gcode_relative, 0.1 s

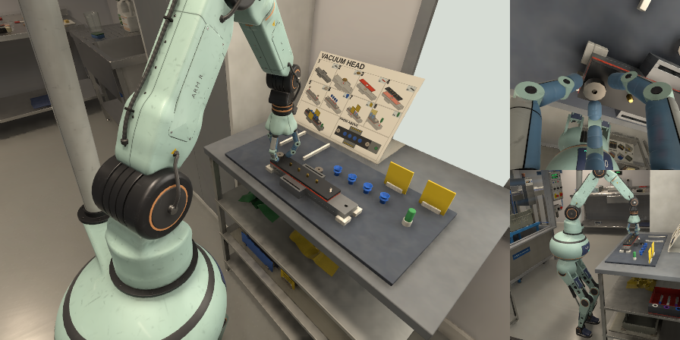R 432 152 73, 0 0 -100, -14 -99 0, 34, tips 0 -25 147, 22 13 147, -22 12 147. Base. Camera -92 -391 597, 48 62 -62, 78 -62 -2

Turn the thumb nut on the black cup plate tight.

G91 G1 X0.0 Y-0.4 Z0.0 A0.0 B0.4 C12.3 S34.6
